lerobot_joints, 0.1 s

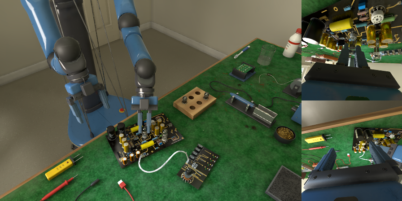R joints 9 25 107 3 -111 -8, 602 -288 139, 36 0 -93, 0 100 -1, 94. L joints -27 48 43 13 -52 -20, 726 -163 56, 47 -44 -77, 69 73 0, 20. Torso joints 615. Camera 1131 -496 678, -55 49 -67, 67 74 0
{"right_j1.pos": 9.2, "right_j2.pos": 24.7, "right_j3.pos": 106.7, "right_j4.pos": 3.2, "right_j5.pos": -110.6, "right_j6.pos": -7.7, "right_grip.pos": 100, "left_j1.pos": -27.4, "left_j2.pos": 47.7, "left_j3.pos": 42.7, "left_j4.pos": 12.8, "left_j5.pos": -52.3, "left_j6.pos": -20.5, "left_grip.pos": 21, "t1.pos": 614.8}

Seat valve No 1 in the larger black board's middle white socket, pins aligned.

{"right_j1.pos": 9.2, "right_j2.pos": 24.9, "right_j3.pos": 106.1, "right_j4.pos": 3.3, "right_j5.pos": -110.4, "right_j6.pos": -7.7, "right_grip.pos": 100, "left_j1.pos": -27.4, "left_j2.pos": 48.7, "left_j3.pos": 39.0, "left_j4.pos": 13.3, "left_j5.pos": -49.9, "left_j6.pos": -21.2, "left_grip.pos": 11, "t1.pos": 614.6}
